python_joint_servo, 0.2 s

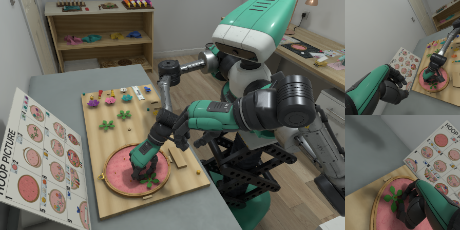R joints 99 -7 -87 76 -128 73 -120, 527 222 842, 0 0 -100, 90 44 0, 3, tips 18 33 107, 18 57 109, 6 45 63, -10 42 56, -22 42 51. L joints 89 89 -27 99 118 -88 -15, 440 382 1157, 20 -16 -97, -77 59 -26, 12, tips 15 -33 125, 21 -60 125, 4 -60 126, -12 -61 122, -28 -63 109. Torso joints 149. Base. Camera 583 724 1504, -21 -76 -61, -97 22 6
right.servo_j([1.720, -0.114, -1.514, 1.329, -2.242, 1.266, -2.087])
right.gripper.move(0.003)
right.move_thumb(0.018, 0.033, 0.107)
right.move_index(0.018, 0.057, 0.109)
right.move_middle(0.006, 0.045, 0.063)
right.move_ring(-0.010, 0.042, 0.056)
right.move_little(-0.022, 0.042, 0.051)
left.servo_j([1.554, 1.545, -0.468, 1.726, 2.053, -1.530, -0.269])
left.gripper.move(0.012)
left.move_thumb(0.015, -0.033, 0.125)
left.move_index(0.021, -0.060, 0.125)
left.move_middle(0.004, -0.060, 0.126)
left.move_ring(-0.012, -0.061, 0.122)
left.move_little(-0.028, -0.063, 0.109)
torso.move(0.149)
base.move(0.000, 0.000, 0.000)

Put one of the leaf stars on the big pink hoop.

right.gripper.move(0.004)
right.move_thumb(0.018, 0.031, 0.105)
right.move_index(0.018, 0.062, 0.107)
right.move_middle(0.006, 0.043, 0.069)
right.move_ring(-0.010, 0.041, 0.062)
right.move_little(-0.021, 0.040, 0.055)
left.move_index(0.021, -0.060, 0.126)
left.move_little(-0.027, -0.063, 0.109)
